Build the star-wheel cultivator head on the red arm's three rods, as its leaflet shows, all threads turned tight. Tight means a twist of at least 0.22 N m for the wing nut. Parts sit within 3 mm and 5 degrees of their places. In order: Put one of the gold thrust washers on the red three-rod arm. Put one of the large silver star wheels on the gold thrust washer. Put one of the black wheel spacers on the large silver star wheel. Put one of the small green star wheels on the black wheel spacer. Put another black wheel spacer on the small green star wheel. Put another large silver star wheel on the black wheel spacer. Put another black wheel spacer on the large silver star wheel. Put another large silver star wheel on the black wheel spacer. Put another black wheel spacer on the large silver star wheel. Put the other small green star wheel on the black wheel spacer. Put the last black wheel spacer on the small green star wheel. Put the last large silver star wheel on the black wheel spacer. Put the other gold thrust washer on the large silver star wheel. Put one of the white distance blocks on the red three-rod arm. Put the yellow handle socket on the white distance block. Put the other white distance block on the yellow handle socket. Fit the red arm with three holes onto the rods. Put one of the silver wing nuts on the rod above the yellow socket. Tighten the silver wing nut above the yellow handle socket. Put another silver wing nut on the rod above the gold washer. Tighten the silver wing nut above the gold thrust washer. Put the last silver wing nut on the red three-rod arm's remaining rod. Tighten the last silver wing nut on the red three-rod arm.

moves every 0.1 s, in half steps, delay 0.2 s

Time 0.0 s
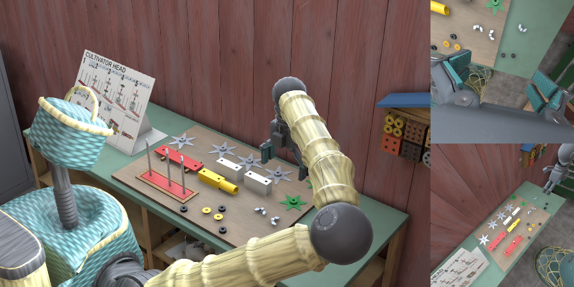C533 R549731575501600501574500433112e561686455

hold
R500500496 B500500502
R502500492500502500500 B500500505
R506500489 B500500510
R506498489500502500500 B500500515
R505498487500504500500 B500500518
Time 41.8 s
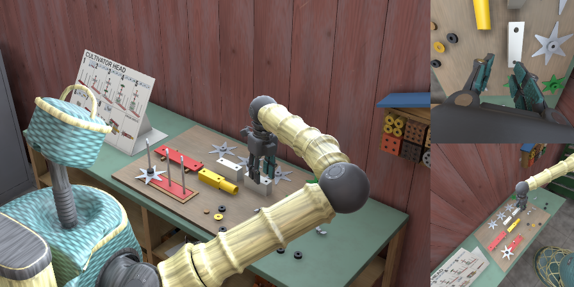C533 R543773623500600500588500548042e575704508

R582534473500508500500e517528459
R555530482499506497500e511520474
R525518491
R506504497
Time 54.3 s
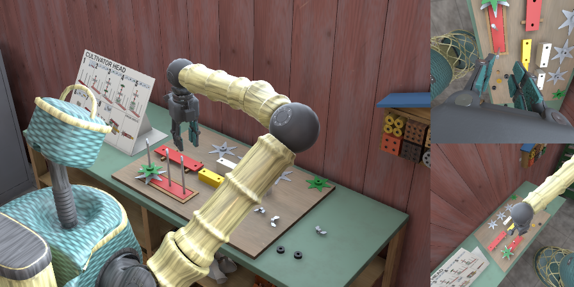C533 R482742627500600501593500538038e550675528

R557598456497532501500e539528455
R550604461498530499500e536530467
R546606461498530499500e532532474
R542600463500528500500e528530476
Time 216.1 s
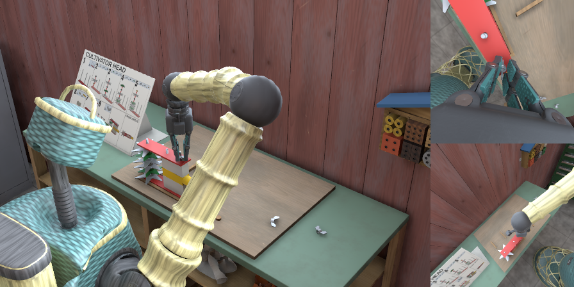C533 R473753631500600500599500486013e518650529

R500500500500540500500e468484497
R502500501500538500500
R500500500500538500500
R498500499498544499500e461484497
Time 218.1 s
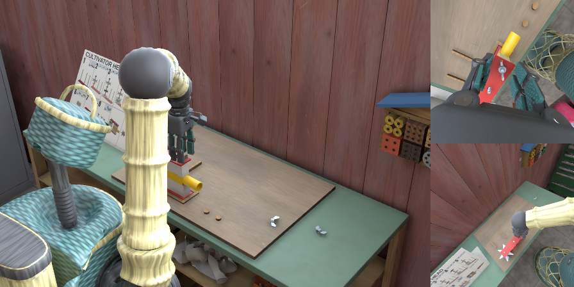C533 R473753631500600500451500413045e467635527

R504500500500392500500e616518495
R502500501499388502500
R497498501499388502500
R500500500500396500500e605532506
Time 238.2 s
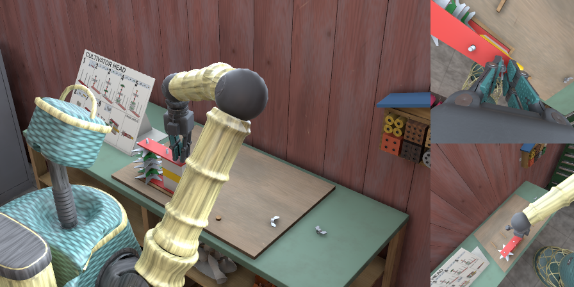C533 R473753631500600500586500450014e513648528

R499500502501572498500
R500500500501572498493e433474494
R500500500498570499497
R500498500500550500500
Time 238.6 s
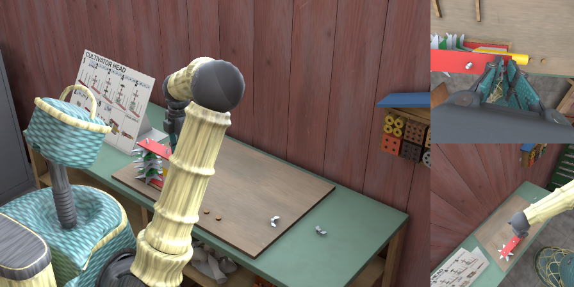C533 R473754631500600500548500412012e499642527

R500498500500524500500
hold
hold
hold
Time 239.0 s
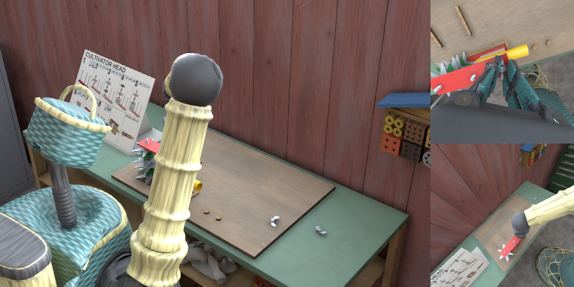C533 R473754631499600500521500402014e492640527

R500498500500500500496
R500498500500500500509
hold
hold
hold
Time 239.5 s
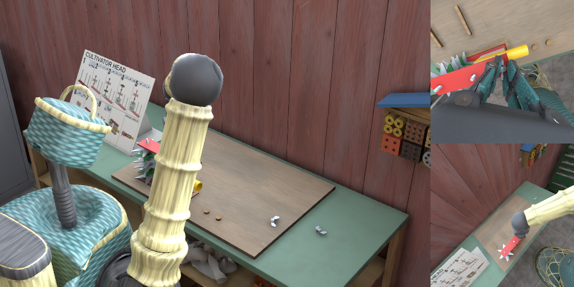C533 R473754631499600500522500402014e493640527

R500500500501520498500
R500500500501536498500
R498500499498542499506e457490500
R498500499498546499500
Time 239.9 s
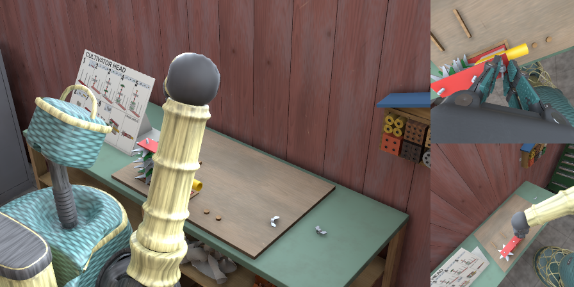C533 R473753631500600501509501400018e488639526

R500500500500548500500
R500500500501544498490e456492502
R500500500498528499490
R500500500500496500500
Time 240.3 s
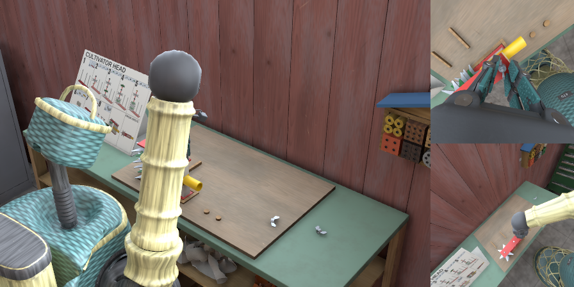C533 R473753631500600500479500402020e480637527

hold
hold
hold
hold
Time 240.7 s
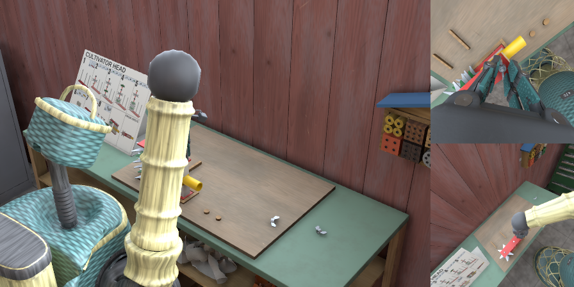C533 R473753631500600500483500402018e481637526

R500500500500504500510
R500500500500504500507
hold
hold
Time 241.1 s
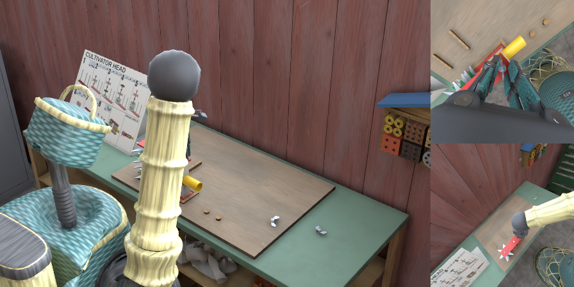C533 R473754631500600500482500402026e481637526

hold
hold
R504472497500496500500
R512446495500488500504e532498469
R534454482500462500500e577506461
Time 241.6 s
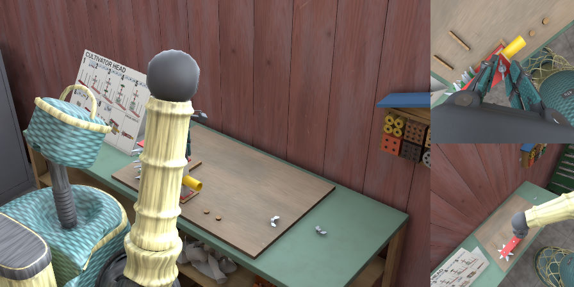C533 R473753631500600500481500402025e481637525

R560484468500436500503e609518460
R574514462499424502500e623528463
R574530462499420502503e623538468
R572538461500418500500e621546469
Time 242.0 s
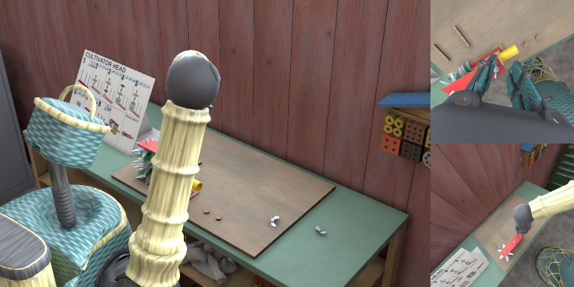C533 R482746626500600501516501401032e502640517

R572538461500420500503e617550467
R573538460500420500500e612556464
R572538461500420500503e606560463
R572538463500418500500e598566459
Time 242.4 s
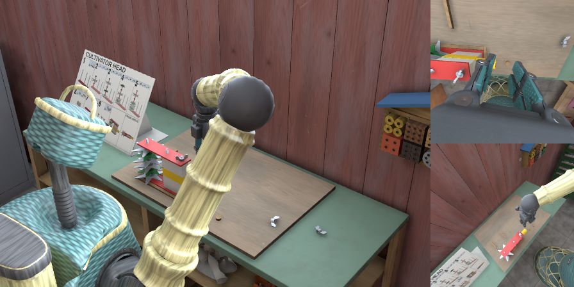C533 R499754618499600500570501428038e528651509

R572538461500418500503e593568456
R572538461501420498500e587570455
R572536461501420498500e582572453
R572538461500420500503e574574451
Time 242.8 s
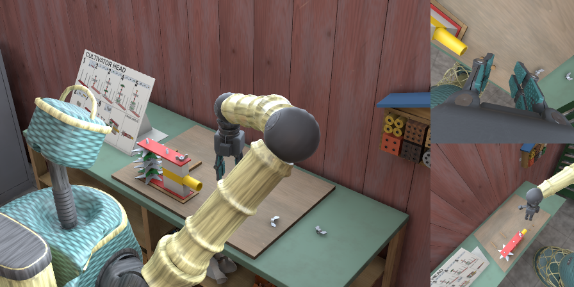C533 R515763609499600500598501482044e549666499

R572538461500420500506e565574450
R572538461500418500500e558574449
R572538463500418500500e552574448
R572538463501420498500e545572449
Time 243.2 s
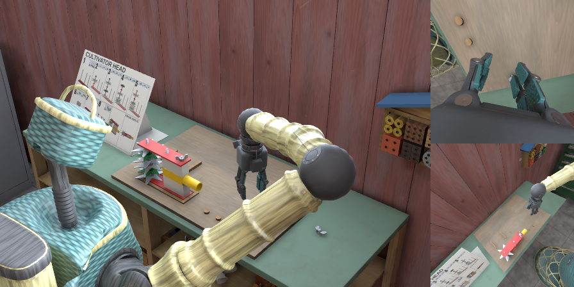C533 R531771601499600500591501542050e564683488

R568536466501426498504e539566448
R552534473501442498500e529552463
R534532482498460499500e518536478
R515518492498478499500
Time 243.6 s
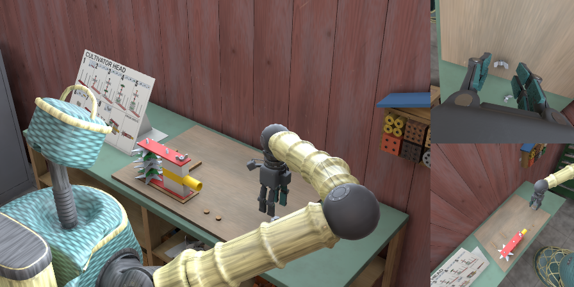C533 R547779593499600500554500584054e573698477

hold
hold
hold
hold
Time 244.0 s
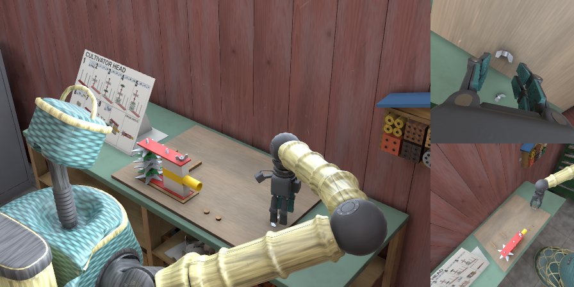C533 R550783591500600500541500591054e574700476

R498516499
R496532498
R496536498
R498530499500502500500
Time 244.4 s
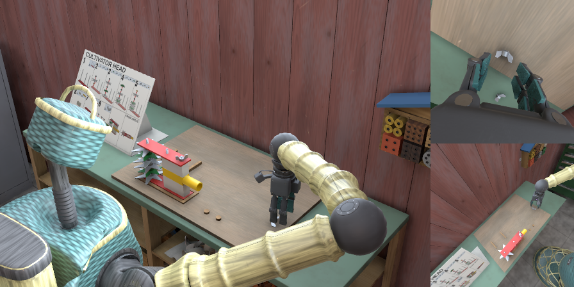C533 R550785591500600500542500591054e575701477

R497518501
hold
hold
hold
